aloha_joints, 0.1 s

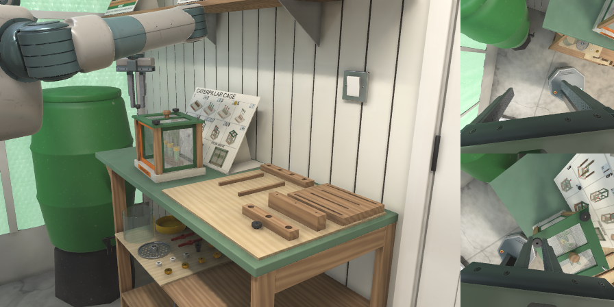R joints 100 10 -95 88 -80 87 -128, 606 36 236, 0 0 -100, 42 -91 0, 25. L joints 110 78 -83 128 -69 108 -127, 397 420 338, 0 0 -100, 0 -100 0, 128. Torso joints 782. Base. Camera -484 -1012 456, 83 50 -26, 52 -86 0
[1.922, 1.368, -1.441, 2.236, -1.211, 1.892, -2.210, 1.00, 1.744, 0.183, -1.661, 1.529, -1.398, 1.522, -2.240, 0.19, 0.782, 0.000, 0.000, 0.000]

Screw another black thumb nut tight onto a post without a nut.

[1.922, 1.368, -1.441, 2.236, -1.211, 1.892, -2.210, 1.00, 1.739, 0.192, -1.664, 1.553, -1.404, 1.515, -2.225, 0.00, 0.782, 0.000, 0.000, 0.000]
